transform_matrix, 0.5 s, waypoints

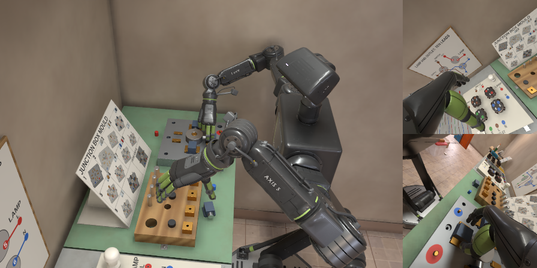R 335 -311 88, 1 0 -100, 0 100 0, 48, tips 15 14 124, 24 78 125, 7 78 125, -10 41 61, -22 40 55. L 352 389 471, 0 0 -100, -100 0 0, 96, tips 15 12 123, 21 -106 124, 4 -106 125, -13 -107 122, -28 -104 102. Base. Camera 278 1019 1173, 6 -77 -63, -99 -10 3
right matrix: -1.000 -0.001 0.009 0.335 -0.001 1.000 -0.001 -0.311 -0.009 -0.001 -1.000 0.088; gripper: 0.048; thumb: 0.015 0.014 0.124; index: 0.024 0.078 0.125; middle: 0.007 0.078 0.125; ring: -0.010 0.041 0.061; little: -0.022 0.040 0.055
left matrix: 0.001 -1.000 -0.001 0.352 -1.000 -0.001 -0.001 0.389 0.001 0.001 -1.000 0.471; gripper: 0.096; thumb: 0.015 0.012 0.123; index: 0.021 -0.106 0.124; middle: 0.004 -0.106 0.125; ring: -0.013 -0.107 0.122; little: -0.028 -0.104 0.102
base: 0.000 0.000 0.000

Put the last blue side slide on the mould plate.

right matrix: -1.000 -0.001 0.009 0.335 -0.001 1.000 -0.002 -0.310 -0.009 -0.002 -1.000 0.104; gripper: 0.047; thumb: 0.015 0.016 0.124; index: 0.023 0.078 0.125; ring: -0.010 0.040 0.066; little: -0.021 0.040 0.059
left matrix: 0.001 -1.000 -0.002 0.351 -1.000 -0.001 -0.002 0.389 0.002 0.002 -1.000 0.471
